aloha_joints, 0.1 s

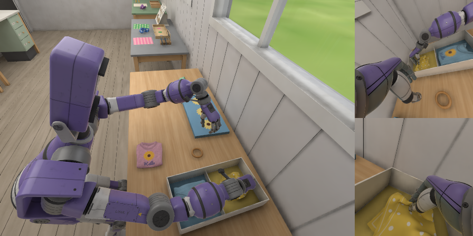R joints 94 15 -37 39 51 -44 2, 783 -149 27, 17 26 -95, 97 10 21, 0, tips 14 37 126, 21 53 126, 4 52 127, -13 47 122. L joints 109 21 -43 67 74 -88 -23, 646 81 213, 0 0 -100, -52 85 0, 36, tips 15 -21 124, 21 -73 125, 4 -72 125, -12 -73 121. Torso joints 352. Base. Camera 367 -450 841, 16 70 -70, 98 -18 4
[1.903, 0.371, -0.748, 1.165, 1.292, -1.540, -0.402, 0.38, 0.015, -0.021, 0.124, 0.021, -0.073, 0.125, 0.004, -0.072, 0.125, -0.012, -0.073, 0.121, 1.646, 0.258, -0.646, 0.682, 0.889, -0.761, 0.036, 0.00, 0.014, 0.037, 0.126, 0.021, 0.053, 0.126, 0.004, 0.052, 0.127, -0.013, 0.047, 0.122, 0.352, 0.000, 0.000, 0.000]

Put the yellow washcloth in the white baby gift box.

[1.903, 0.370, -0.748, 1.165, 1.292, -1.540, -0.403, 0.38, 0.015, -0.021, 0.124, 0.021, -0.073, 0.125, 0.004, -0.072, 0.125, -0.012, -0.073, 0.121, 1.640, 0.264, -0.659, 0.707, 0.862, -0.767, 0.061, 0.04, 0.015, 0.034, 0.124, 0.021, 0.060, 0.126, 0.004, 0.061, 0.126, -0.013, 0.060, 0.123, 0.352, 0.000, 0.000, 0.000]
